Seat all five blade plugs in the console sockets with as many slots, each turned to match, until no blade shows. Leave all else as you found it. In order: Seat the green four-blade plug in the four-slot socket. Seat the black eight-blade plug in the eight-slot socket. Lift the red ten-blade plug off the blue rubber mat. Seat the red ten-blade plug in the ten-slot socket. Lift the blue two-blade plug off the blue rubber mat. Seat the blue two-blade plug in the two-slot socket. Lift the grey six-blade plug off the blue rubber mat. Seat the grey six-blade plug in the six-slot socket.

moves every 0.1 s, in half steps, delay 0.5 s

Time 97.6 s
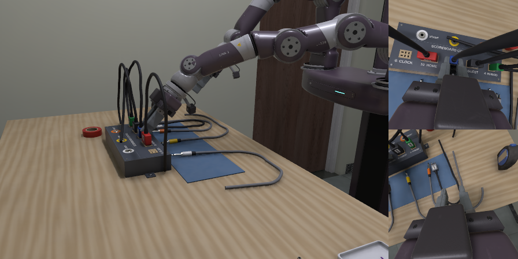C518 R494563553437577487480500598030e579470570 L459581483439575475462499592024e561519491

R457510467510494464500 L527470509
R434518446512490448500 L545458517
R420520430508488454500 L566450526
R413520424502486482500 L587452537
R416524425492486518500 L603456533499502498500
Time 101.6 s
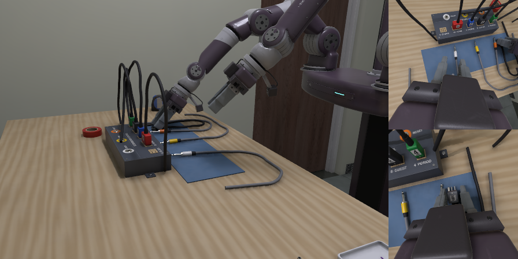C518 R461589527441577477464500593034e549504557 L508559468432573501501500600030e596467477

hold
hold
hold
hold
hold
hold
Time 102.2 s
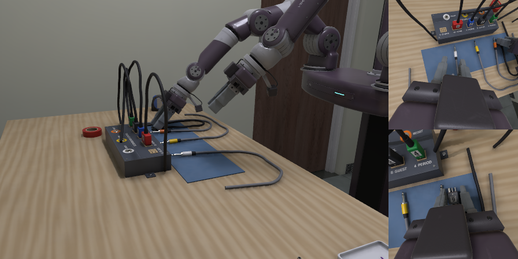C518 R461589527441577477464500593034e549504557 L508559468432573501501499600030e596467477

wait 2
R501480502 L503498501498500501512
R503458501499500498500
R514428503499500485500
R527408509499502470500
R543394518500502451500
R558394523500502438500
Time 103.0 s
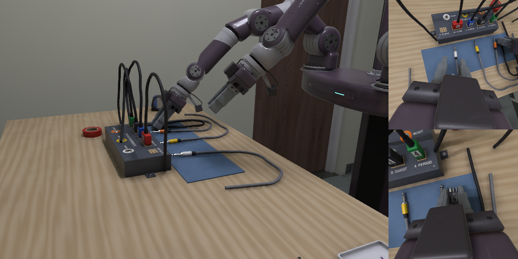C518 R461589527440577477464500593024e549504557 L508559468432573501501499600030e596467477

R560402522497502448500
R555418522495504464500
R553420520493506475500
R561412519487510488500
R568404515480516499500 L504498500500504500500
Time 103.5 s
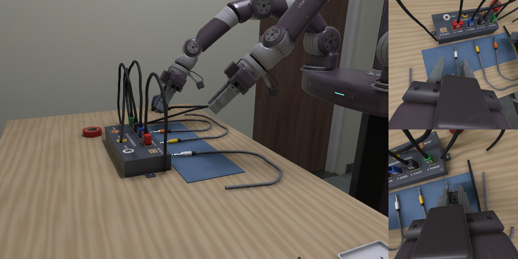C518 R468568529461589477467510594024e550486560 L508559468432573501501500600042e597468477

R575420495474528495500 L513494499500516500500
R576444469469542480500 L522490496501532502500
R574474435465556460500 L534488493501558502500
R571494413464566445500 L547484493501582504500e498492439
R573508399467566438500 L560484494501598504500
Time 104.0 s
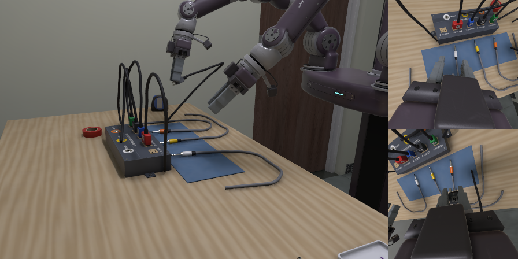C518 R482546535480594471476524594024e561469566 L508559468432573501501500600042e596467477

R572516397473562435500 L569482495503604503500
R568530397477556440500 L569482495505602502500
R563542397481552445500 L562484493505592502500
R561548397484546446500 L545488495505568502500
R560548400484542448500 L530490499505544502500
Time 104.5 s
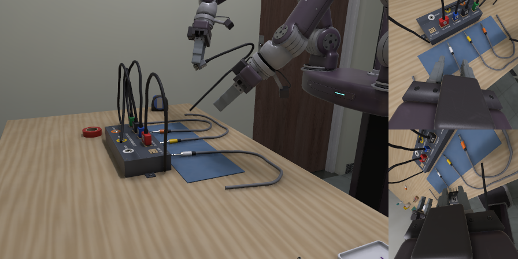C518 R499537524486588455522547585024e570462566 L514556467436572528540500592042e596464468

R557546403487540449500 L516494502504524500500
R552540412490536452500
R539530434495526464500
R527520458497516475500
R514508482498508488500
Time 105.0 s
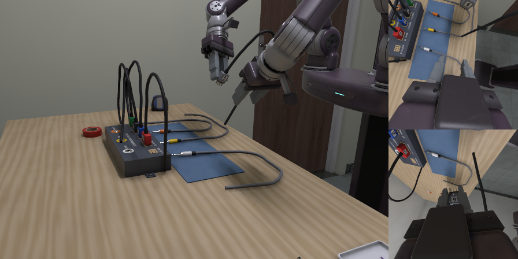C518 R518547494507580440583529548024e567467554 L530552465477568570595500531042e590471454

hold
hold
Re486490492
L501498502
hold
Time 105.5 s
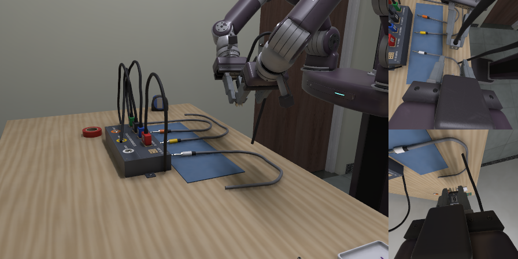C518 R527555477516573434597502526024e565473546 L531551465482567572597500524042e589472453

hold
hold
hold
hold
R501498504 L501498504
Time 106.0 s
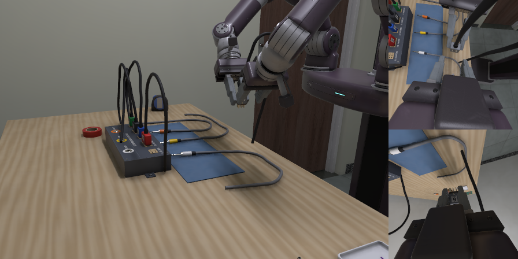C518 R528555476517573433597500525024e565474545 L531551465482567572597500524042e589472453

hold
L501496504
hold
hold
L499502513
L497504527499500498500
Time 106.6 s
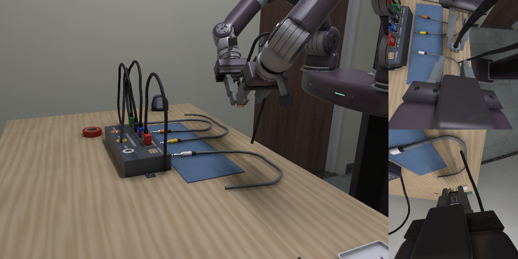C518 R528555476517573433597500525024e565474546 L531551465482567572597500524042e589472453

L495506538
L492506541499500498500
L493504537499500498500
L495502526
L499500513
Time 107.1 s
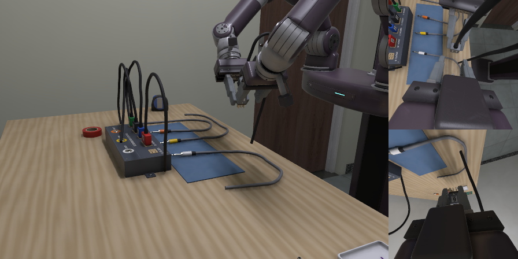C518 R528555476517573433597500525024e565474546 L531551466482567572597500525042e589472454

hold
hold
hold
hold
L501498502500500500460
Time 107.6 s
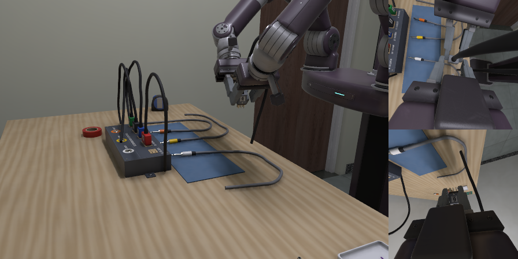C518 R528555476517573433597500525024e565474546 L529553475483567572597498524042e587471458

L501498504500500500460
L503498503500500500460
hold
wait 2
R501500502500502500511
hold
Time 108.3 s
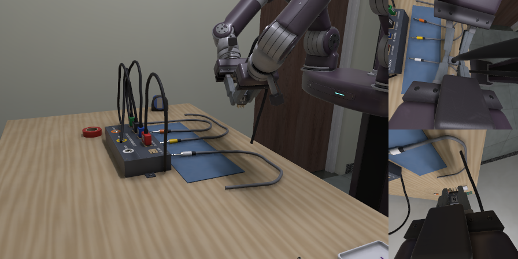C518 R528555476517573433597500525024e565474546 L529553475483567572597498524024e587471458

R501498502
hold
R500496506
R499496515
R495492532501498502500 L499496498500498500500
R491488549500496506500 L500494494498496501500
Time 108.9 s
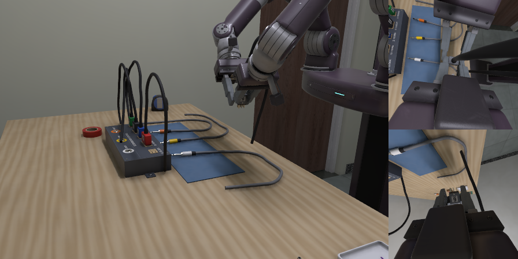C518 R528556476516573433597500524035e565474546 L529553475483567572597498524024e587471458

R487486556505488518500 L492498484498484501500
R489486556510474537500 L477502474496464500500
R491490549517460556500 L456512470495438498500
R493492543524446568500 L438522468495416498500
R494492541531438574500 L427528466495402498500
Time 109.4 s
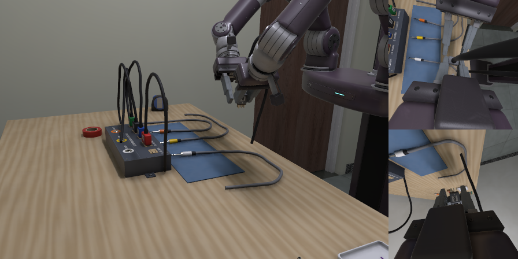C518 R527554480516573434597502525035e566473547 L529553475483567572597498525024e587471458

R492492540535434574500 L422530465495396498500
R492490540534430573500 L422530465496394495500
R492490540534428571500 L424532465496394495500
R492492540532428571500 L425532467496400495500
R492492541530428572500 L427532472499408496500
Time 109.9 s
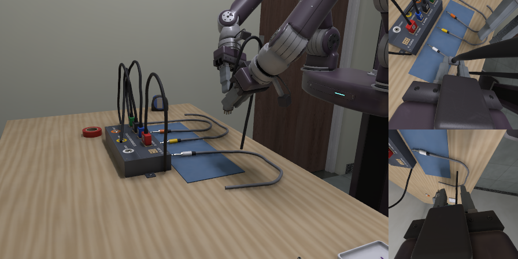C518 R524552493501585447575535556035e571466553 L518557468453570553573498568024e590469459

R492492541531428570500 L426528481499426498500
R494492539533434564500 L424524491500450500500
R493494533531448552500 L421522496498472501500
R496496523523464538500 L423520500
R499498513515480522500e509506507 L435514504e449542500
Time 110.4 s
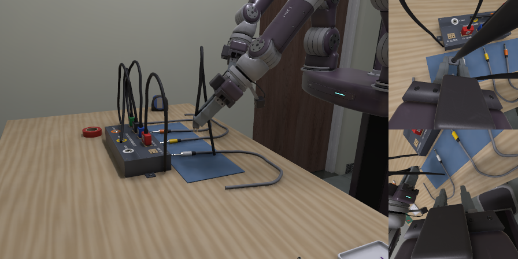C518 R521550504467587463490536593035e585458557 L495567457434574489483499599024e584478474

L454508503
R501498504 L475502501
R503498503500500500500
R503498501 L499498503
Re494496496
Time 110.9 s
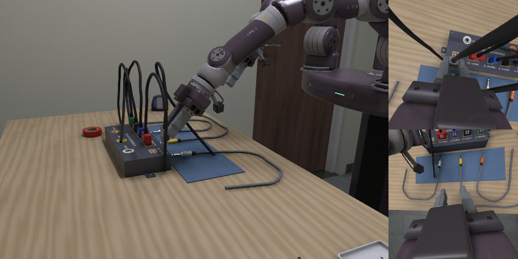C518 R519549511448577463445503583035e592459561 L477573456440575473460501592024e572492478

hold
hold
hold
hold
hold
